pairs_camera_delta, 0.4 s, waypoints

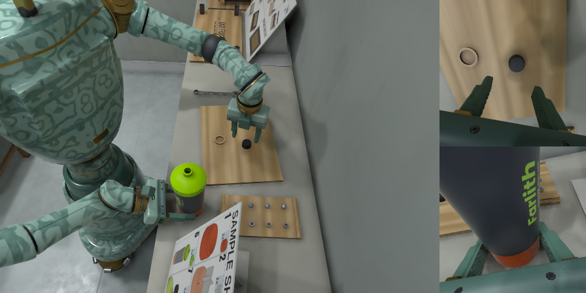R -85 159 839, 91 14 39, 14 79 -60, 69. L 79 -33 917, -1 62 78, 95 25 -19, 59. Base. Camera 781, 2 -62 -79

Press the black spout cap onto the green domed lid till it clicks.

R: position x=+0 y=+1 z=+1 rotation rx=+0.2 ry=-0.4 rz=+0.3 grip=-10 | L: position x=+16 y=-6 z=+24 rotation rx=+0.0 ry=-0.4 rz=-0.4 grip=-3 | base forward=+0 left=+0 turn_left=+0.0
